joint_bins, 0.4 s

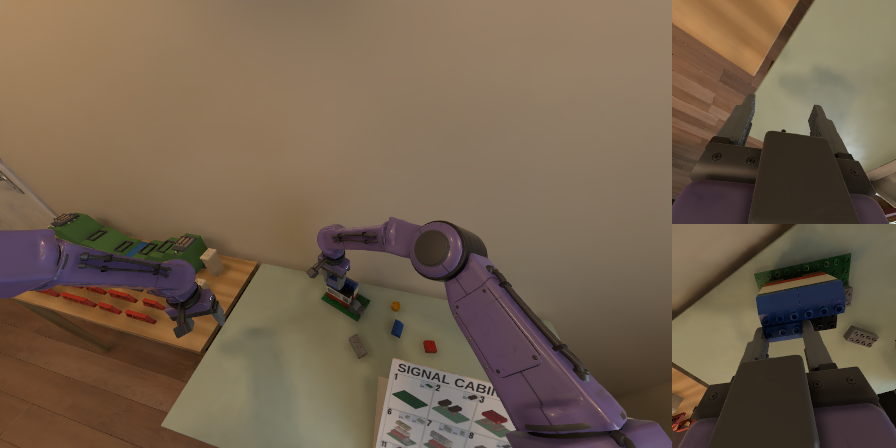R joints 102 -3 34 59 -25 -63 96, 592 -53 112, 1 0 -100, -64 -77 0, 46. L joints 134 22 2 106 -25 -36 29, 473 325 142, 0 0 -100, 9 -100 0, 73. Torso joints 824. Base. Camera 132 -9 769, 75 -8 -65, -11 -99 0

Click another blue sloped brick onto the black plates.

124 127 127 122 129 127 126 99 127 128 129 126 129 127 128 199 128 128 128 128
